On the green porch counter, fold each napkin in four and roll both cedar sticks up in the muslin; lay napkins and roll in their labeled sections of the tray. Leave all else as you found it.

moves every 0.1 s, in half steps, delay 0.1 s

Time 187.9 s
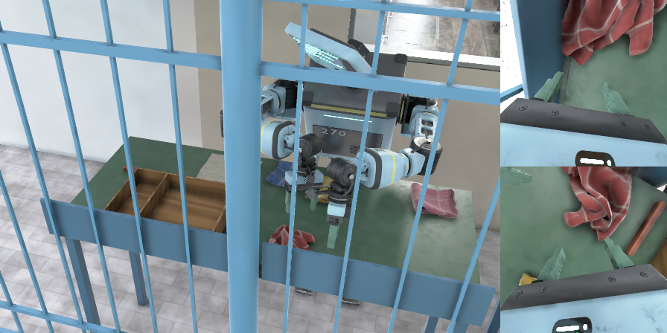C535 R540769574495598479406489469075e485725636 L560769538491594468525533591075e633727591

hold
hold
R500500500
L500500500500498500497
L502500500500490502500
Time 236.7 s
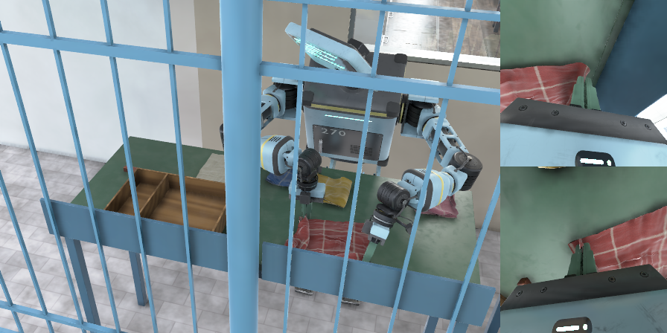C535 R547784585508600498596492474002e485739636 L585780527468588464476456414002e666740589

R479484507496500485500
R475488508495500483500
R475494508495500481500
R473500508495500481500
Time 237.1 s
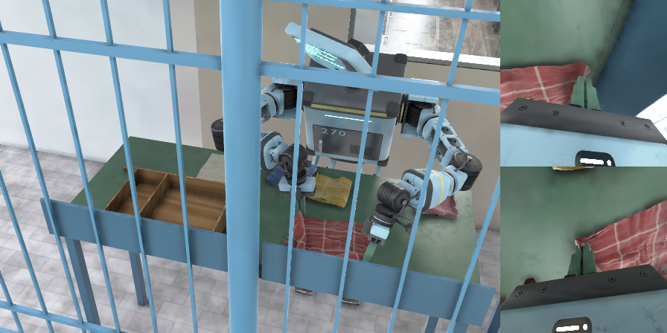C535 R542781587520598495594479474002e477740642 L585780527468588464476456414002e666740589

R473502508495500483500
R475504508495500483500
R477506506495500483500
R481508505496500485500
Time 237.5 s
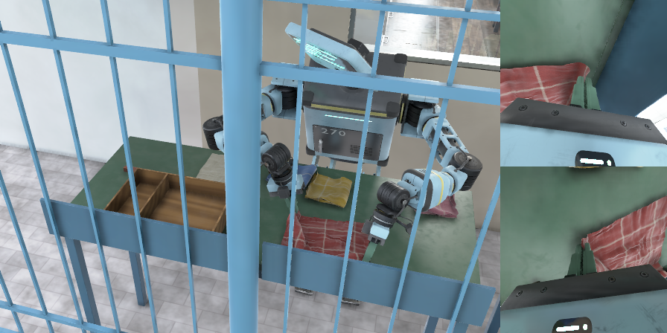C535 R536782588533594491591466475002e470744650 L585780527468588464476456414002e666740589

R483512505496500488500
R485516504496500490500
R488516504496500490500
R490520504498500490500
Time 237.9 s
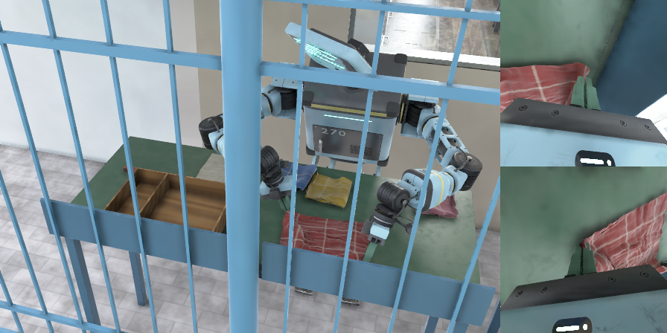C535 R533785589541590488587457476002e465747657 L585780527468588464476456414002e666740589

R492518503499500492500
R494512501
hold
hold
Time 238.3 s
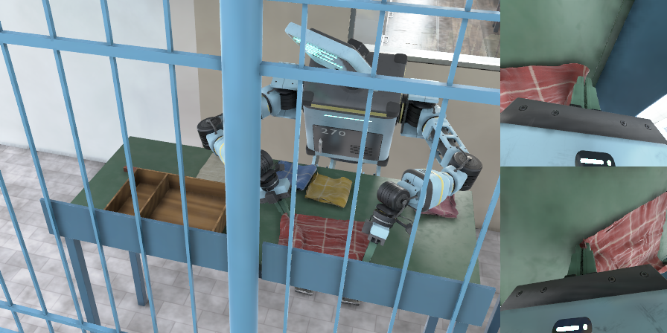C535 R531788590545588488585453476002e464750660 L585780527468588464476456414002e666740589

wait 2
R501498508
R501496516
R501496522e488492516
R502498524
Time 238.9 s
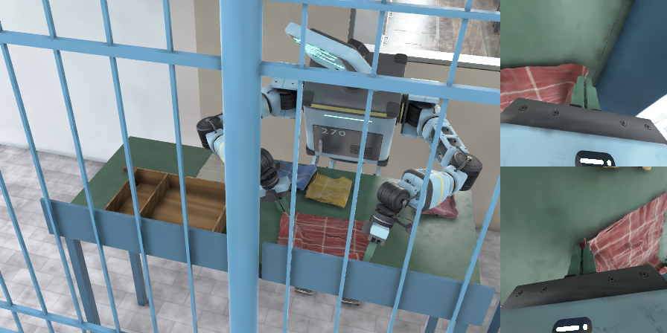C535 R531787592545589488585453476002e463750661 L585780527468588464476456414002e666740589

R504498526
R504500528
R504502528
R506504525
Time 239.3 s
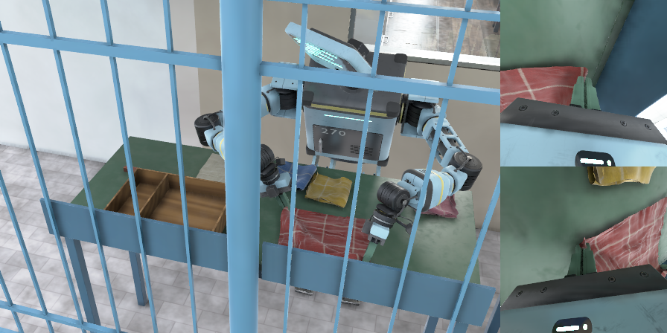C535 R532787598545589488585453476002e461749665 L584780527468588464476456414002e666740589

R505504521
R505502517
R504500512
R501500504 L500500500500498498500
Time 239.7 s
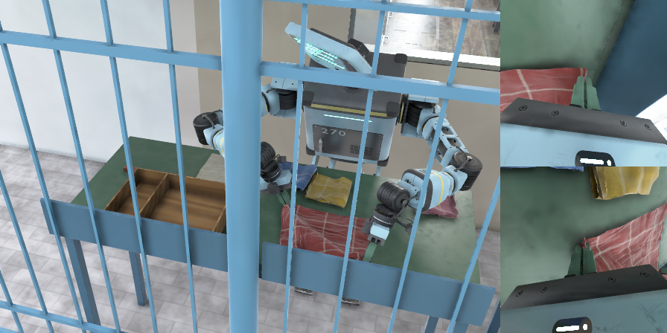C535 R533788602545589488585453476002e459749668 L584780527468588464476456414002e666740589

hold
L500500500500500500500
hold
hold
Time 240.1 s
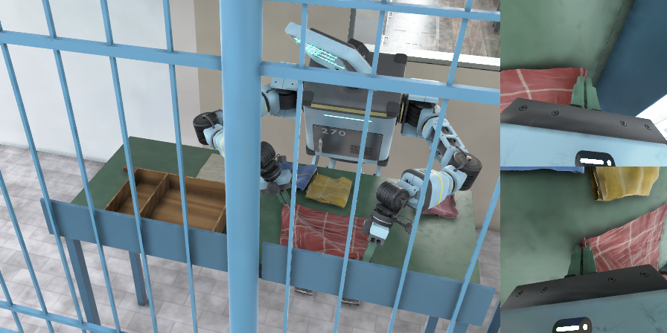C535 R533788602545588488585453476002e459749668 L584780527469588464476456414002e666740589

R494500503500500500516
R486496504500500500520
R485488504500500502500
R486482504501500504503
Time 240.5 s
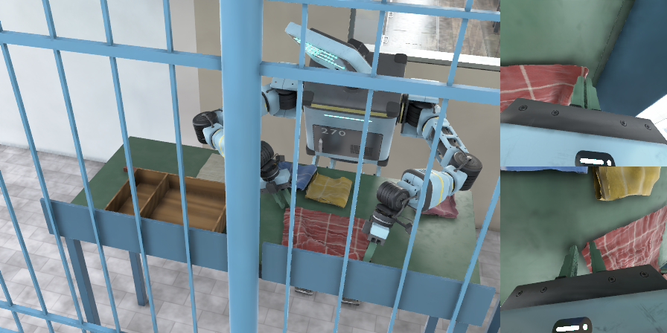C535 R531787603545589488585454476022e459749669 L585780527468588464476456414002e666740589

R488476502503504506500
R490474500505506505500
R491476497507510507500
R493476493507512507504
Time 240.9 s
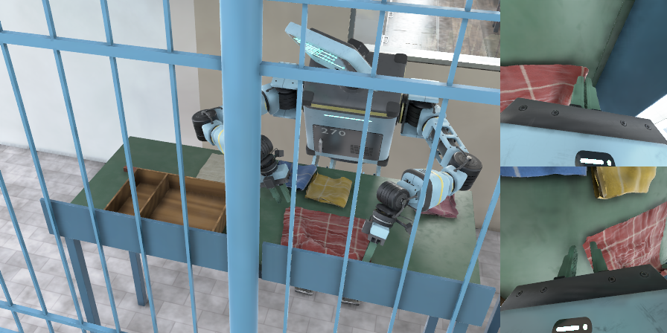C535 R529782603541591489586458472025e458746669 L585780527468588464476456414002e666740589

R492478489507514507500
R492480487507512507500
R494484487507510505500
R496486486507510505500e507484483
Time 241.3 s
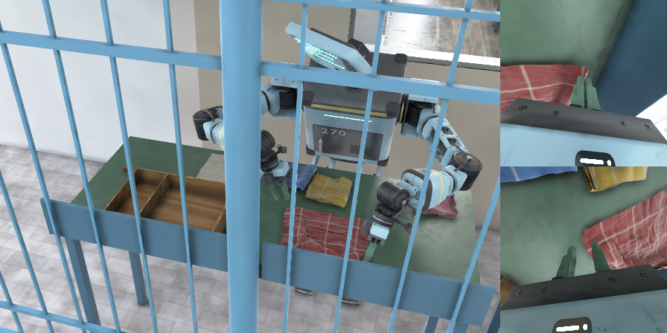C535 R527777601535593490585464462029e460743665 L585780527468588464476456414002e666740589

R497492492e504486489
hold
hold
hold
R498496488500510502503
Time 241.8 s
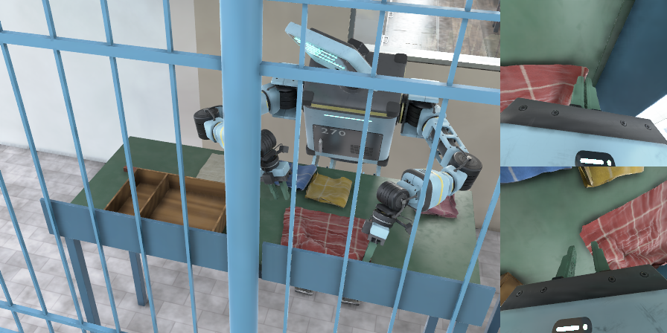C535 R527776599533594491585467458029e461741663 L584780527468588464476456414002e666740589

R498492476503520504500
R499490470505524505500
R497492468505524505500
R497494466503526506500
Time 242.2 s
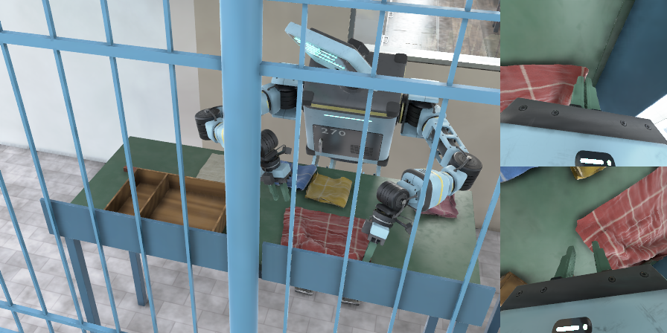C535 R526774595529595489580469448032e462740659 L585780527469588464476456414002e666740589

R496492464503528506500
R498492462505530505503
R498494460505532505500
R497496458505534507500
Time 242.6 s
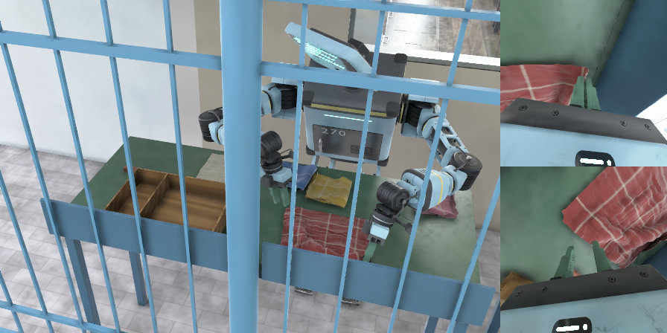C535 R526773587523596487568474432035e466738654 L584780527469588464476456414002e666740589

R497496456505536507500
R499498454505536507500e531480465
R497498452505538507500
R496500450503538506503
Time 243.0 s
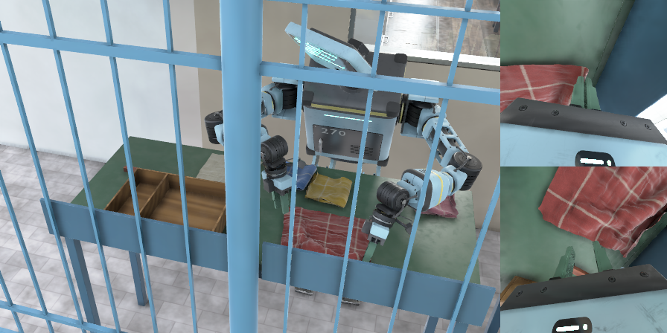C535 R525772578514598486549481415035e473735646 L585780527469588464476456414002e666740589

R498502450499538504500
R498504450496538503500
R498504450496536503500
R499506454496534503500
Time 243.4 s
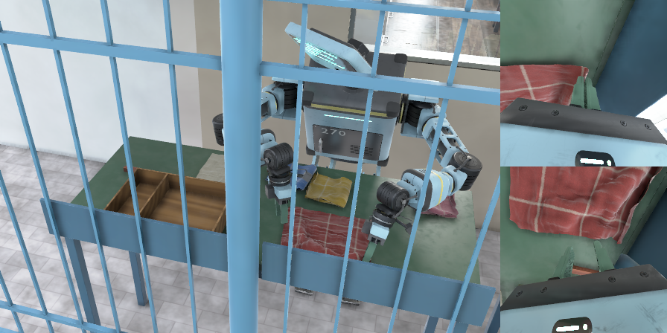C535 R525773567507598484523483404038e480733640 L585780527468588464476456414002e666740589

R499508456498534502500
R499510458498532502500
R499510458496530503500
R500508462496528503500
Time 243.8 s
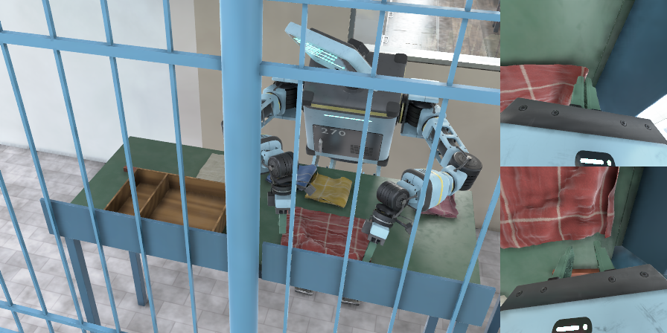C535 R525774557501598482499482402038e488733634 L585780527469588464476456414002e666740589

R498508464498526500503
R499510466498524500500
R499510470498522502500
R501506482498514502500
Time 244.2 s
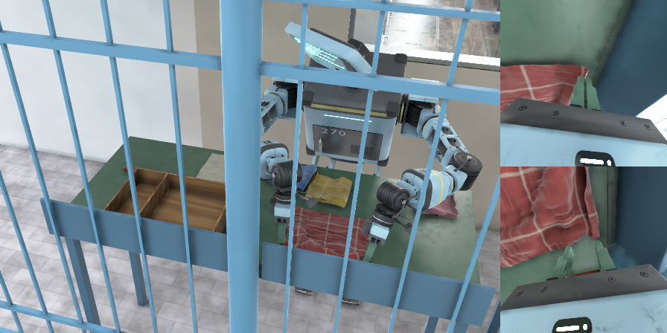C535 R525776549496598481479480404041e496733630 L585780527468588464476456414002e666740589

hold
hold
R498500500
hold
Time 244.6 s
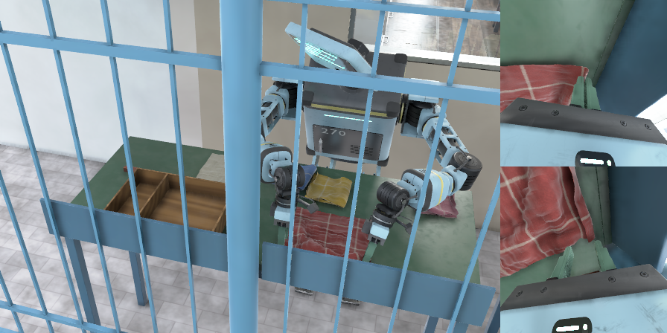C535 R525777547494598480474479406041e499733628 L584780527468588464476456414002e666740589

hold
R500502498500500500497
R501506496
R503510493
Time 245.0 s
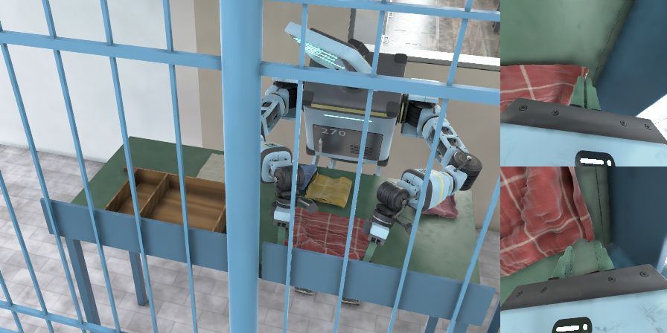C535 R525777546494598480474479406038e499733628 L585780527468588464476456414002e666740589

R503510493
R501510494
R501510494502500500500
R501510494502500500497
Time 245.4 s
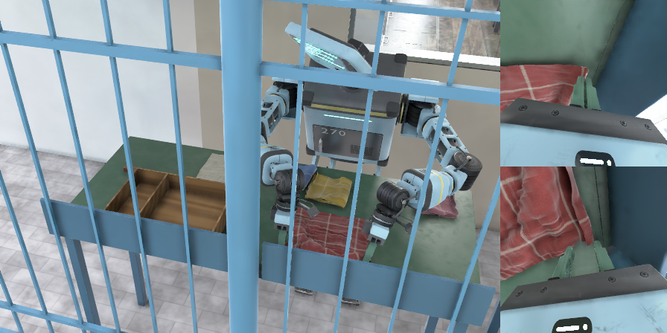C535 R525780545494598480474480406038e500734628 L585780527468588464476456414002e666740589

R501510494
R501510494
R501510494
R501510496502500500500
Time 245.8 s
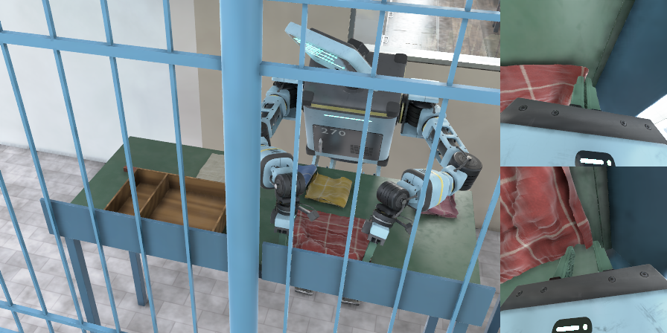C535 R525782544494598481474480406035e503735627 L585780527468588464476456414002e666740589

R501510494
R501508494502500498497
R501508494
R501510494
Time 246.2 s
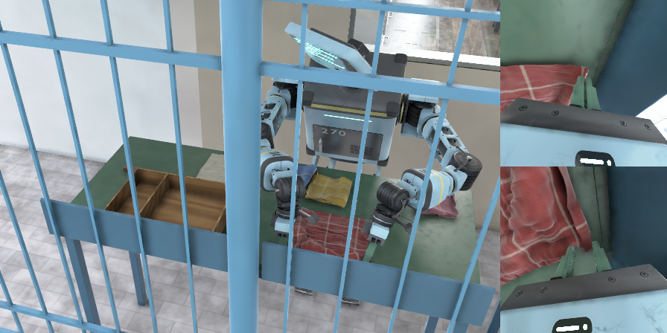C535 R526784542495598483474482405032e506735626 L585780527468588464476456414002e666740589

R501510494
R501510496502500500500
R501510496
R500510498
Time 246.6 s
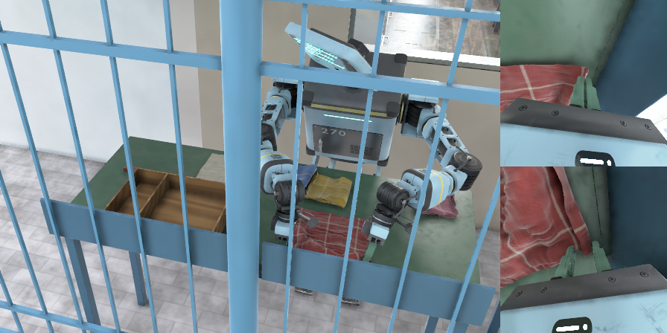C535 R526786541496599483474483405032e508736625 L585780527468588464476456414002e666740589

R498510498
R498510498
R500508498
hold
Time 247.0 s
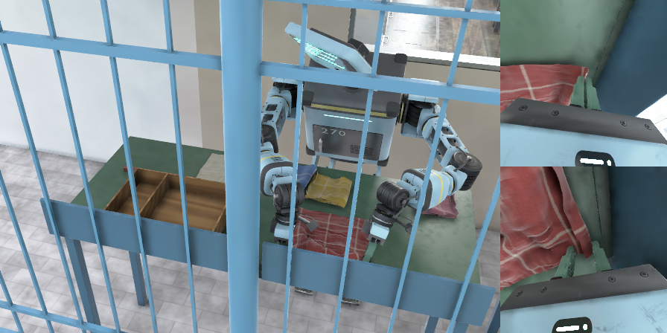C535 R526788541496599483473483405032e509737625 L584780527468588464476456414002e666740589

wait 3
R500502500
R500504500
R500504500
R500504498
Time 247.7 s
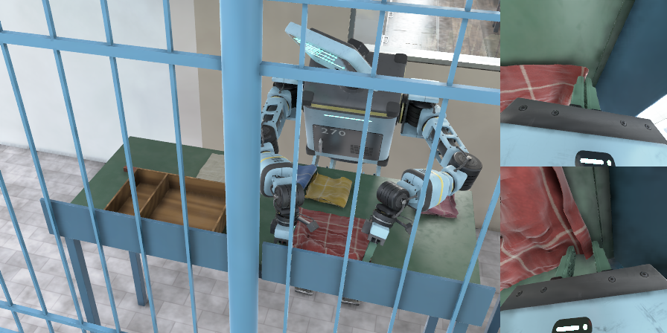C535 R526789541496599483473483405032e509737625 L585780527468588464476456414002e666740589

hold
R500506500500500500495
hold
R500504502500500500497
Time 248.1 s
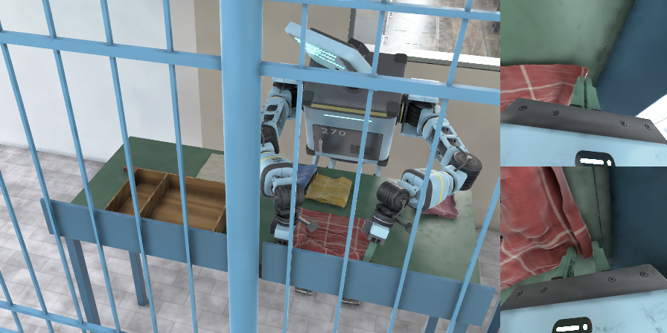C535 R526789541496599484473483405027e510737625 L585780528468588464476456414002e666740589

R501504504
R501506504500500500496
R501506504
R501506504500500500497
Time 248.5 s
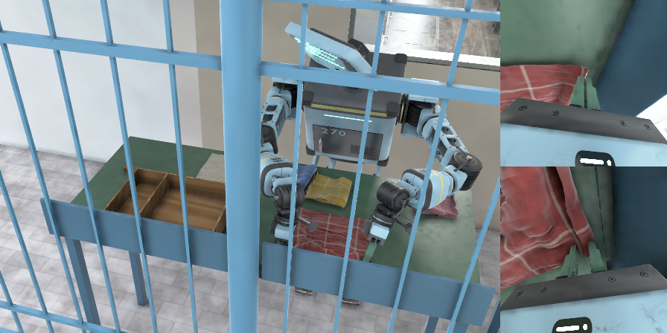C535 R526789541496599484474483405020e509738625 L585780527468588464476456414002e666740589

R501506504 L500500498
R501504504500500500496
R501506504
R501506504500500502494
